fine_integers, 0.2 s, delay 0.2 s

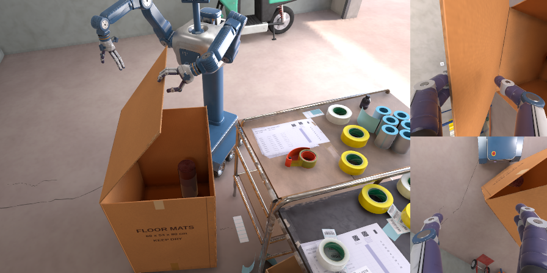R 557 -279 1083, 0 0 -100, 0 100 0, 126, tips 0 -75 146, 12 74 147, -12 74 147. L 674 197 1159, 50 -75 -43, -24 36 -90, 56, tips 0 37 145, 12 -36 146, -12 -36 147. Camera 1554 967 1915, -61 -39 -69, -51 86 -4
55717,-27866,108268,12,-31382,-10,12610,0,-7490,14558,1152,7365,14673,-1151,7365,14673,67413,19659,115935,-7101,23212,-14577,5635,0,3715,14516,1151,-3635,14631,-1151,-3627,14680

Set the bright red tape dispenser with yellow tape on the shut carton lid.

55728,-27885,108253,0,-31402,1,12610,0,-7487,14560,1152,7360,14675,-1151,7360,14675,64582,25778,108435,-7272,23699,-13934,5647,0,3740,14520,1152,-3633,14632,-1151,-3644,14605
